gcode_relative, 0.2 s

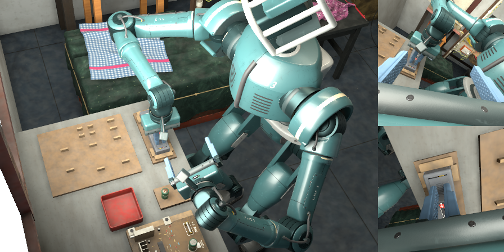R 351 -113 47, 0 1 -100, 97 -26 0, 11. L 393 78 247, -35 -92 -20, -88 25 40, 110. Base. Camera 886 637 1358, -39 -45 -80, -81 58 7

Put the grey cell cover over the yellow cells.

T1 G91 G1 X0.2 Y0.1 Z-4.3 A0.0 B0.0 C0.0 S8.7
